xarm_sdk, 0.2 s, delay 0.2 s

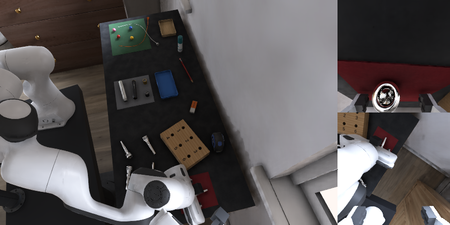R 428 -369 1053, 12 12 -99, 43 -90 -6, 80. L 512 -238 800, 44 -2 -90, 4 100 0, 72. Camera 411 -332 1630, 14 47 -87, 94 -35 -4
right.set_servo_cartesian([427.9, -368.5, 1053.1, -176.6, -9.2, 25.0])
right.set_gripper_position(850)
left.set_servo_cartesian([511.7, -238.0, 800.0, 179.9, 26.1, 177.7])
left.set_gripper_position(768)

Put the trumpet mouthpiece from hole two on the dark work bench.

right.set_servo_cartesian([427.8, -368.5, 1053.2, -176.6, -9.3, 25.0])
left.set_servo_cartesian([476.0, -237.6, 875.1, 180.2, 23.3, 177.5])
left.set_gripper_position(850)
